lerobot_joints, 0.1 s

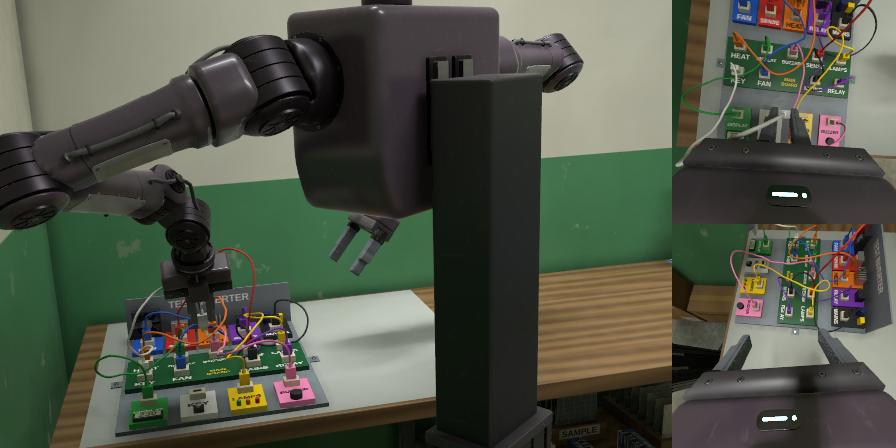R joints 70 95 -110 137 -25 -4 50, 314 -179 1045, 28 58 -77, 90 -43 1, 97. L joints 56 62 -88 128 -43 -36 99, 389 115 1009, 36 -31 -88, -57 -82 5, 17. Torso joints 905. Base. Camera -613 840 1442, 66 -71 -23, -74 -67 -5
{"right_j1.pos": 69.6, "right_j2.pos": 94.9, "right_j3.pos": -110.2, "right_j4.pos": 137.4, "right_j5.pos": -24.6, "right_j6.pos": -4.0, "right_j7.pos": 50.2, "right_grip.pos": 88, "left_j1.pos": 56.1, "left_j2.pos": 62.2, "left_j3.pos": -88.2, "left_j4.pos": 127.6, "left_j5.pos": -42.9, "left_j6.pos": -35.7, "left_j7.pos": 99.4, "left_grip.pos": 15, "t1.pos": 904.5, "forward.pos": 0.0, "left.pos": 0.0, "turn_left.pos": 0.0}

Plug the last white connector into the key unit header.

{"right_j1.pos": 69.8, "right_j2.pos": 94.7, "right_j3.pos": -110.1, "right_j4.pos": 137.2, "right_j5.pos": -24.7, "right_j6.pos": -3.8, "right_j7.pos": 50.5, "right_grip.pos": 100, "left_j1.pos": 54.9, "left_j2.pos": 63.4, "left_j3.pos": -92.8, "left_j4.pos": 124.3, "left_j5.pos": -34.9, "left_j6.pos": -36.1, "left_j7.pos": 90.7, "left_grip.pos": 0, "t1.pos": 903.7, "forward.pos": 0.0, "left.pos": 0.0, "turn_left.pos": 0.0}
